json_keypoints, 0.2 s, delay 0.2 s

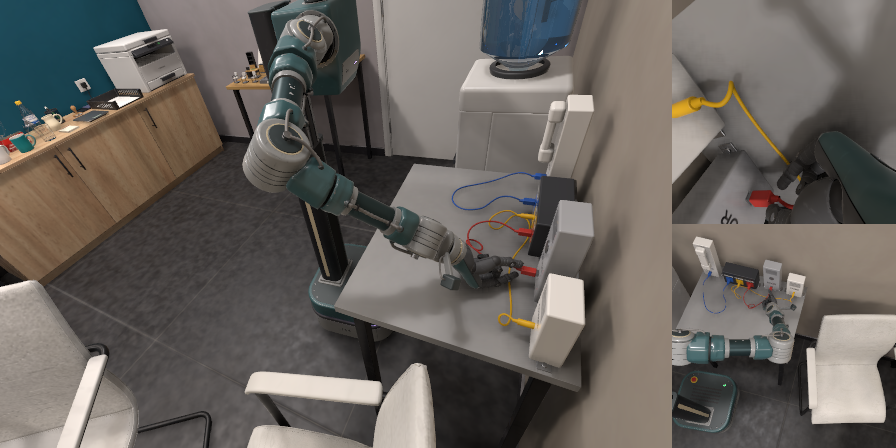R 564 -368 39, 92 39 -8, -8 -2 -100, 8, tips 15 30 124, 15 63 125, 7 43 74, -10 41 64, -21 39 59. Base. Camera 472 -906 624, -38 67 -64, 92 36 -17
{"arm": {"points": [453.9, -414.0, 48.0, 565.3, -367.4, 52.4, 563.1, -367.9, 24.8], "thumb": [15.4, 30.4, 124.2], "index": [15.4, 62.7, 124.9], "middle": [6.7, 43.3, 74.1], "ring": [-10.0, 40.7, 64.4], "little": [-21.5, 38.7, 59.3]}, "base": [0.0, 0.0, 0.000]}

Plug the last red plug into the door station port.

{"arm": {"points": [451.2, -412.3, 47.3, 562.6, -366.1, 50.1, 560.7, -366.5, 25.2], "thumb": [15.4, 33.3, 124.2], "index": [15.3, 62.5, 124.9], "middle": [6.6, 43.4, 74.4], "ring": [-10.1, 40.7, 65.7], "little": [-21.1, 38.7, 59.4]}, "base": [-0.1, 0.0, 0.000]}
